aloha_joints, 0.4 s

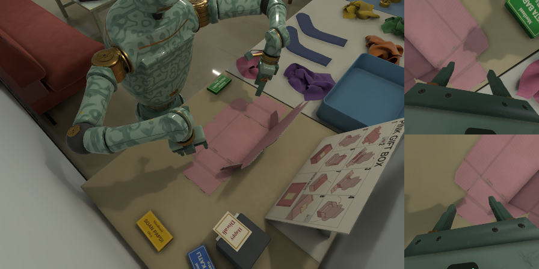R joints 104 54 -75 102 -115 113 -133, 536 -234 896, -3 25 -97, 57 80 19, 76. L joints 116 46 -91 104 -103 98 -117, 532 160 897, -3 -26 -97, -57 79 -20, 76. Torso joints 165. Base. Camera 861 -509 1597, -40 40 -82, 74 67 -3
[2.031, 0.797, -1.592, 1.820, -1.803, 1.707, -2.036, 0.69, 1.814, 0.941, -1.308, 1.788, -2.012, 1.970, -2.316, 0.69, 0.165, 0.000, 0.000, 0.000]

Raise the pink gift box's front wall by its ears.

[2.036, 0.637, -1.716, 1.976, -1.960, 1.670, -2.292, 0.69, 1.824, 0.854, -1.464, 2.020, -2.160, 1.914, -2.569, 0.73, 0.165, 0.000, 0.000, 0.000]
